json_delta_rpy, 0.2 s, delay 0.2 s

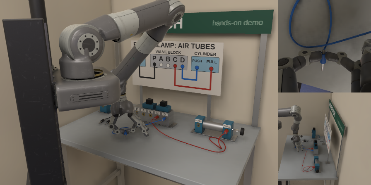R 275 284 30, 10 -4 -99, 93 -35 11, 6, tips 0 -18 157, 30 102 174, 0 11 159, -30 100 174. Base. Camera -45 -841 577, 32 91 -28, 94 -34 -3

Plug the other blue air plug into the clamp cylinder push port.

{"arm": {"position": {"x": 19.6, "y": -11.8, "z": 10.0}, "rotation": {"roll": -0.4, "pitch": -1.5, "yaw": 10.0}, "grip": 0.00, "ring": {"ring_x": 0.0, "ring_y": -2.0, "ring_z": -0.1}}}
